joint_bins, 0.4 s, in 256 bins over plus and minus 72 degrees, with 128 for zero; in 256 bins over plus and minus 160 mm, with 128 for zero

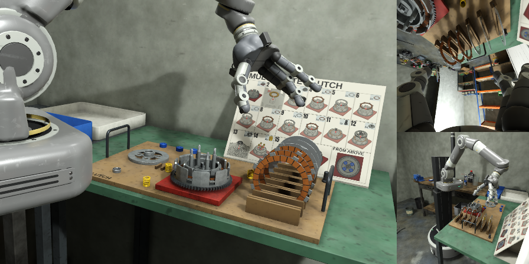R joints -5 35 10 87 -71 96 15, 627 -43 227, -9 -62 -78, 97 -22 6, 144, tips 0 -85 176, 30 125 157, 0 83 178, -30 125 157. Torso joints 781. Camera -69 -545 360, 66 71 -25, 74 -66 7

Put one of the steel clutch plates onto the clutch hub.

133 146 125 112 139 124 195 240 128 128 128 128 128 128 128 128 128 128 128 128 128
